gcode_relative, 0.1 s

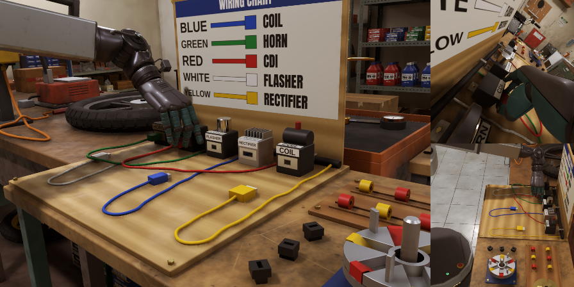R 684 -299 32, 8 -8 -99, -32 -95 5, 39, tips 10 31 120, 19 101 120, 4 69 124, -13 56 119, -28 63 108. Camera -24 -729 237, 87 43 -26, 43 -90 -5

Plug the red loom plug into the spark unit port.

G91 G1 X0.0 Y0.0 Z0.0 A0.0 B0.0 C0.0 S23.6
